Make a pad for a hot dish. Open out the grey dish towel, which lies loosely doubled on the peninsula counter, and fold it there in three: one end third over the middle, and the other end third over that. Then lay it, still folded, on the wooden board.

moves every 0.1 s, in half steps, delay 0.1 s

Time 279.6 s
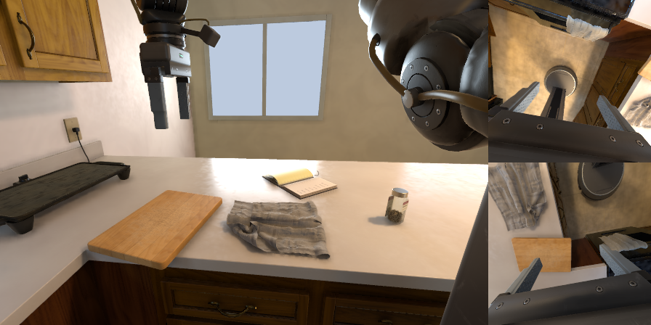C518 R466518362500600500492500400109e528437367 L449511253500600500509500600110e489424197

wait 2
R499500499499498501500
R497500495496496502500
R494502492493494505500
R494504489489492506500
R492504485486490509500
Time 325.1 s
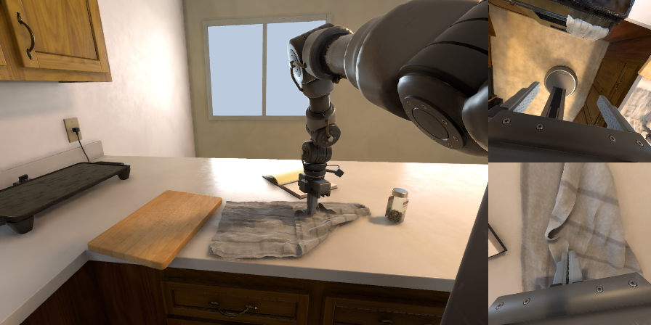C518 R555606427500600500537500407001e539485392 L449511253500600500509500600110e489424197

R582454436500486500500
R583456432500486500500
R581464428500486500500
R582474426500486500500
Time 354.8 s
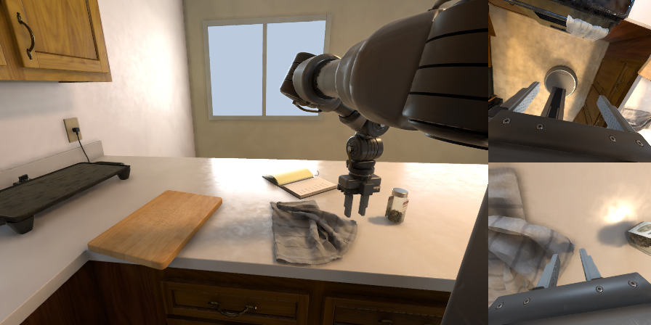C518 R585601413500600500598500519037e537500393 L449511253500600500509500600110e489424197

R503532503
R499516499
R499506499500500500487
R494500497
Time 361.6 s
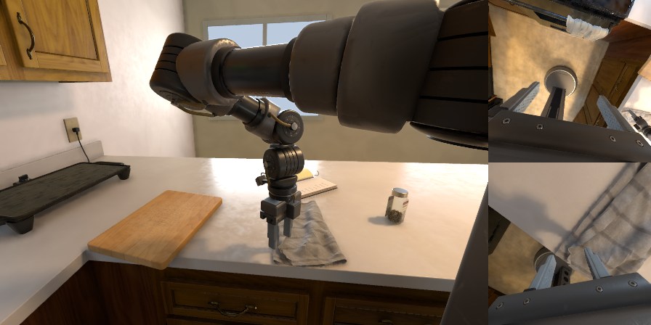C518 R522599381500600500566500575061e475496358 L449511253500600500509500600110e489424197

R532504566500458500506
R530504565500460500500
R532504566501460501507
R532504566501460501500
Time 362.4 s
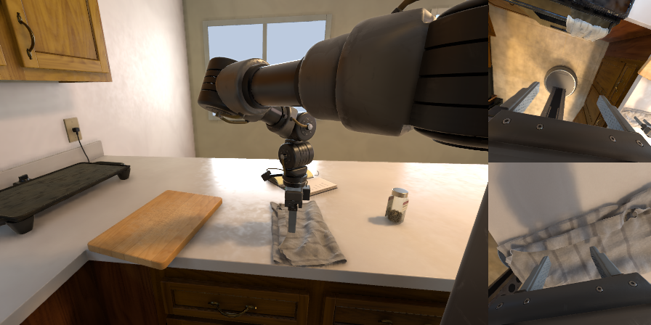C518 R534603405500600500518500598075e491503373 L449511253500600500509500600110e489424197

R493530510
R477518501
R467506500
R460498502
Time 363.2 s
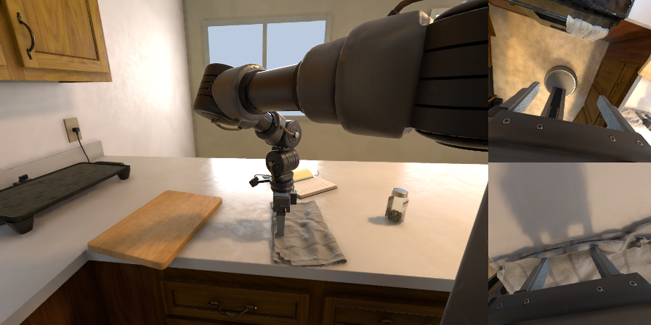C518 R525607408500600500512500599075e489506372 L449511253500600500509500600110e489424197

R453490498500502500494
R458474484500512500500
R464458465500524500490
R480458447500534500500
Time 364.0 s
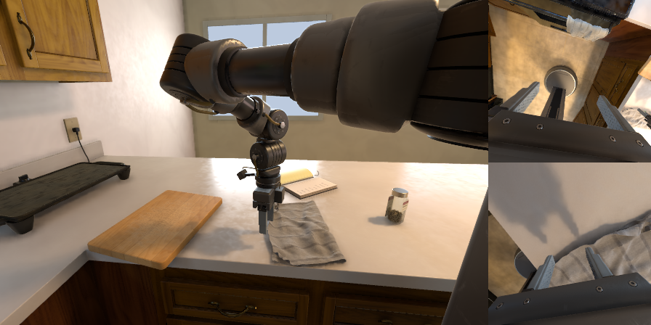C518 R514598395500600500541500591054e478496361 L449511253500600500509500600110e489424197

R509498436500540500494
R509498433500542500500
R509496433500542500494e486488479
R509496433500540500500e488488481
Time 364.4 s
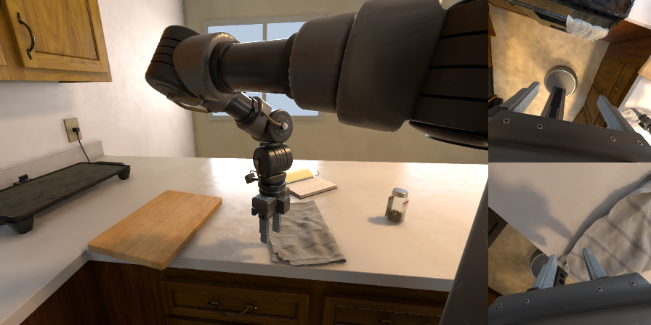C518 R516598383500600501564500577042e474494356 L449511253500600500509500600110e489424197

R508496437499538499500e489490482
R505498459499526499500
R502500483
hold
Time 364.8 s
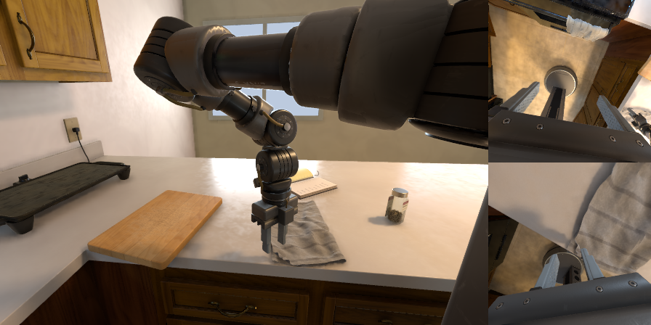C518 R517598372500600500579500561042e471492353 L449511253500600500509500600110e489424197

hold
hold
R502510504500512500506
R503520508500524500500
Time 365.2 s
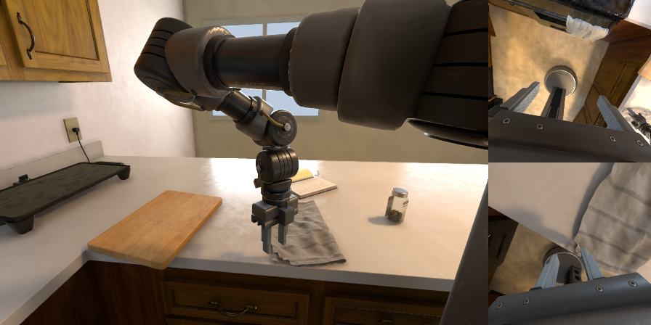C518 R517598373500600500579500561042e471492353 L449511253500600500509500600110e489424197

R503528511500532500500
R505530512500532500500
R503530511500530500500
R506528508500526500500
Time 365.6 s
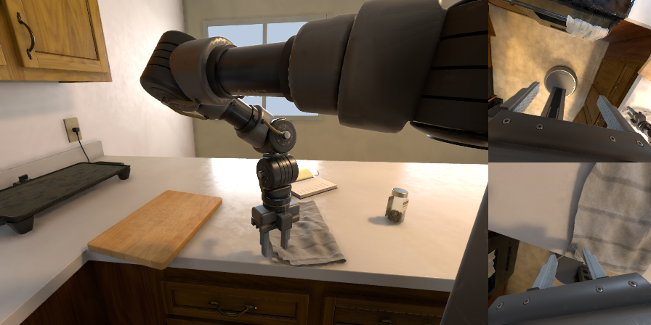C518 R518603375500600500590500544048e472496355 L449511253500600500509500600110e489424197

R503526503500516500500
R501524501
R500518500
R501508501501500501484
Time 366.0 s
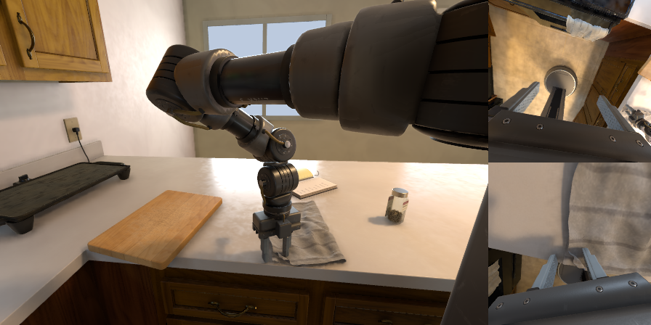C518 R518608376500600500594500535048e473501356 L449511253500600500509500600110e489424197

R506504503
R513504506500500500468
R517504508
R517504508499500501490
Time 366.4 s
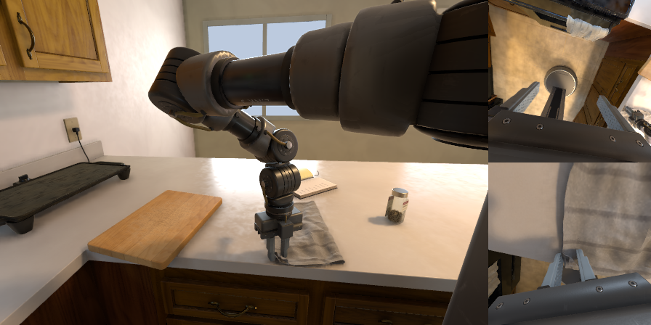C518 R520608376501600501594499534019e474502357 L449511253500600500509500600110e489424197

R519504506499500501492
R520504507500498500492
R516504506500498500492
R507504504500500500495
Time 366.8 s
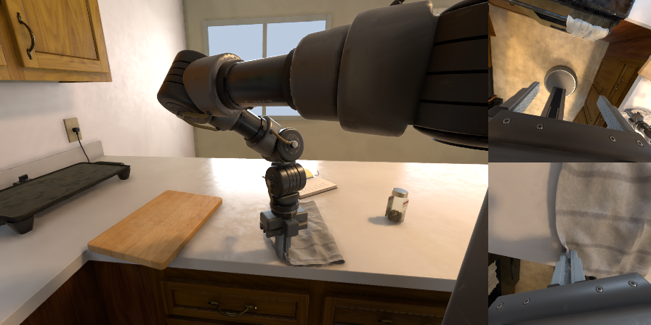C518 R523608377500600500594500535006e477502360 L449511253500600500509500600110e489424197

R503504503500500500500
R500502500
R497496500
R496490502
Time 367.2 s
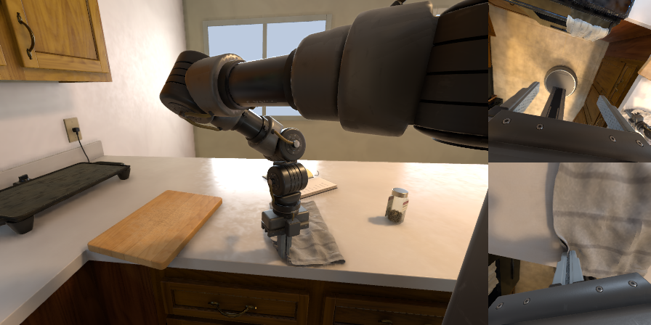C518 R524608378500600500594500534002e477502361 L449511253500600500509500600110e489424197

hold
hold
R500498500
hold
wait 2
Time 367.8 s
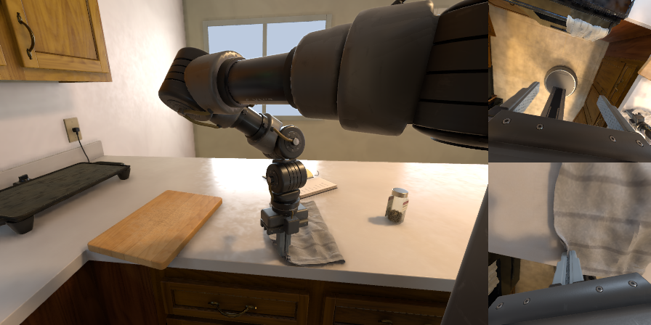C518 R523607378500600500594500535002e477501361 L449511253500600500509500600110e489424197

hold
R473498506500514500500
R451496513500528500500
R455496511500524500500
R479498505
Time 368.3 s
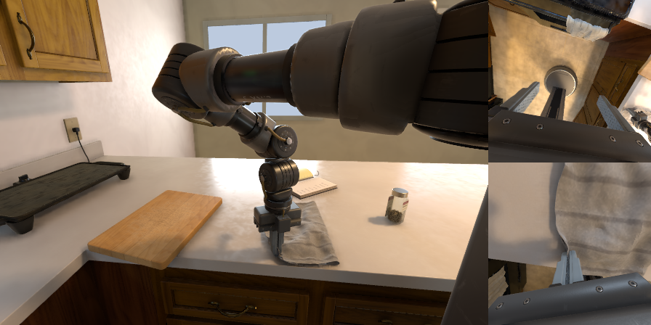C518 R518607380500600500597500524002e475500358 L449511253500600500509500600110e489424197

hold
hold
hold
hold
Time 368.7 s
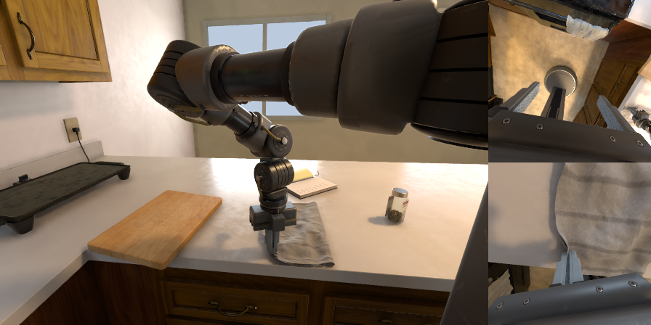C518 R516607380500600500597500522002e474499357 L449511253500600500509500600110e489424197

hold
R471498506500516500500
R440500516500532500500
R419500524500542500500
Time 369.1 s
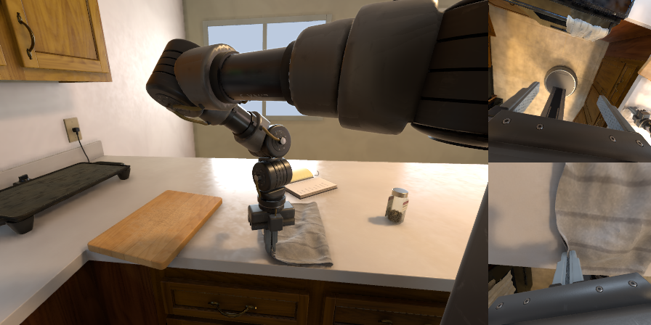C518 R513606381500600500599500516002e474499357 L449511253500600500509500600110e489424197

R415500526501542499500e486478477
R414498527501542501500
R409498529501542501500
R409496529500542500500
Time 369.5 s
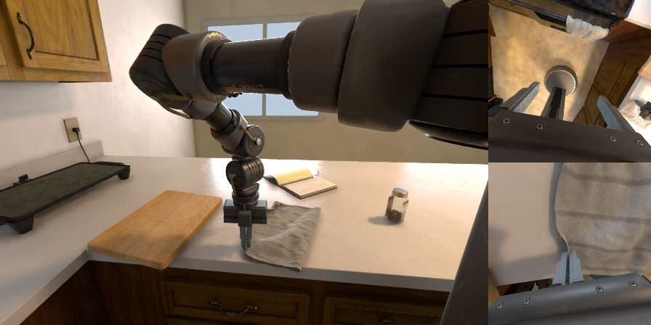C518 R497606386500600500599500489002e470494352 L448511253500600500509500600110e489424197

R408494530500540500500
R407486532500536500500
R407476532501534501500
R410470532501532501500e500486497
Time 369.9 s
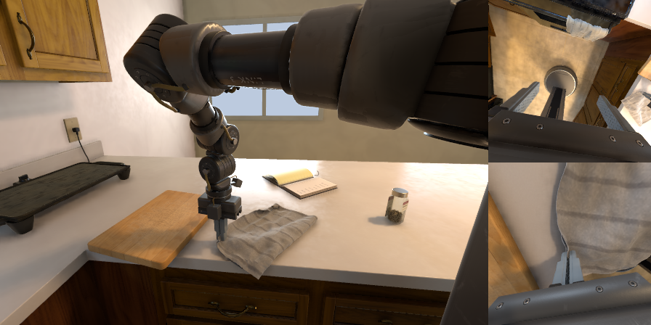C518 R479605393500600500593500464002e470491350 L449511253500600500509500600110e489424197

R411470530501530501500e500500500
R410478532501528501500e500514503
R408486533503526503500e502528507
R405496533506524508500e500534506
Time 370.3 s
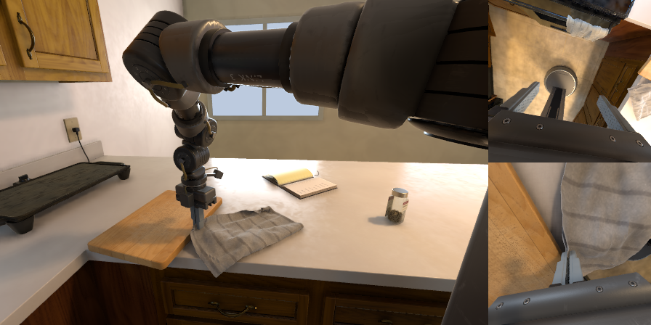C518 R462600399500600501585500447002e470490350 L449511253500600500509500600110e489424197

R403502536512524516500e496536499
R401504535518522525500e489534488
R400502537523520529500e483538480
R398502535523518531500e488536481
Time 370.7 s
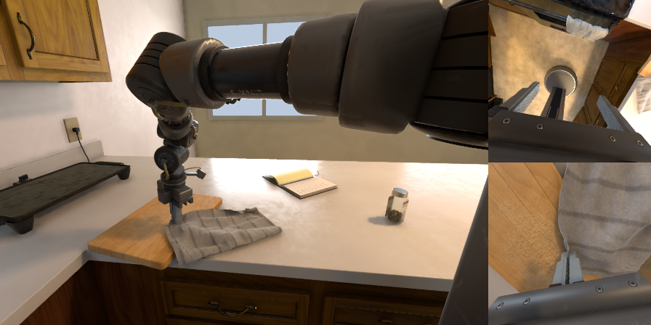C518 R443600407490599510575514435002e469497350 L449511253500600500509500600110e489424197

R399502538522516533500
R397502539522516536500
R400502542522514536500e498546496
R397502542520512537500e506558500
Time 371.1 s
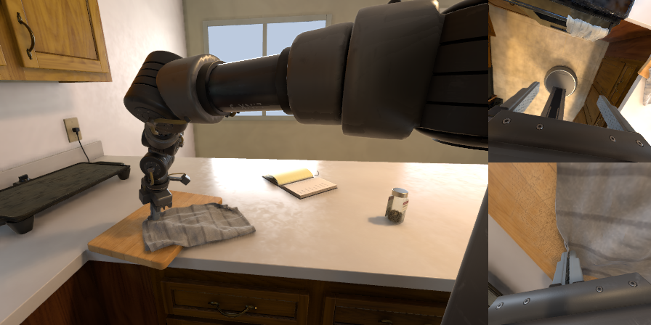C518 R424600414472593526562538431002e468504348 L449511253500600500509500600110e489424197

R403500536520510534500
R435500525513506525500
R472498513
hold
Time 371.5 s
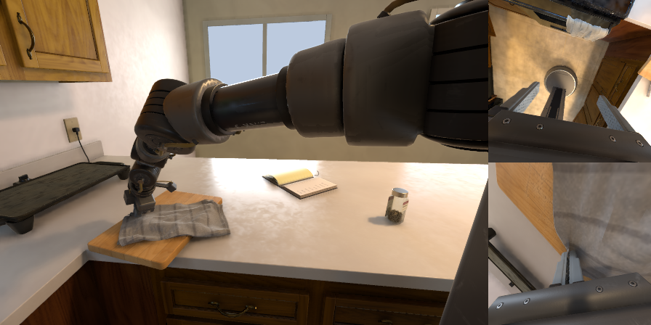C518 R408601420458583537550555433002e470514349 L448511253500600500509500600110e489424197

hold
hold
R500500500
hold
hold
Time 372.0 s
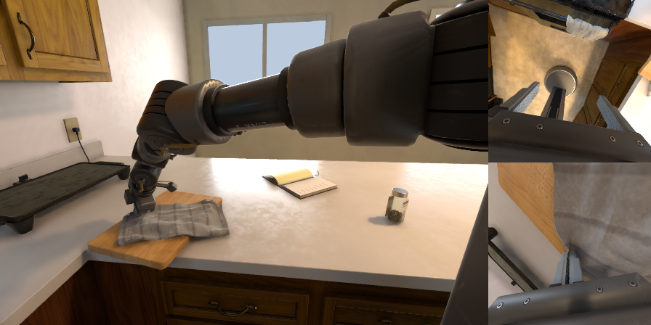C518 R408601421458583537550555433002e470514350 L449511253500600500509500600110e489424197

R500500500501500501515
hold
hold
hold
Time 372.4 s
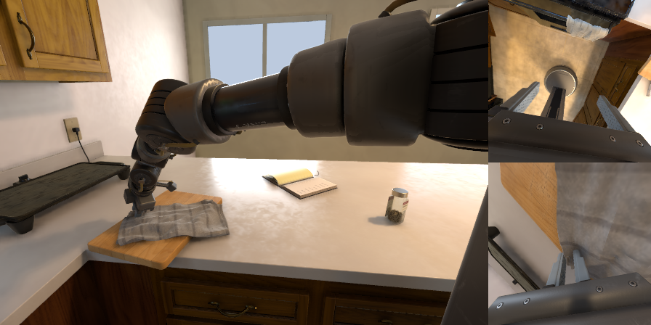C518 R408600421457582537549556434017e470514349 L449511253500600500509500600110e489424197

R500506500
R495506506
R489500512500498497507
R491482513508488494500
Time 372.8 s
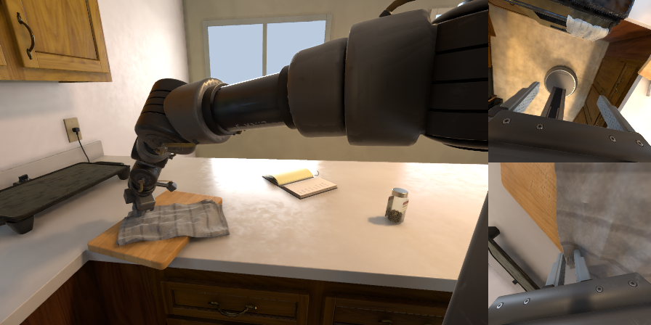C518 R408600421457582538549556434017e470514349 L449511253500600500509500600110e489424197

R493462510515476492512
R499446504522468490500
R507446498521468489508
R519458493516468485500
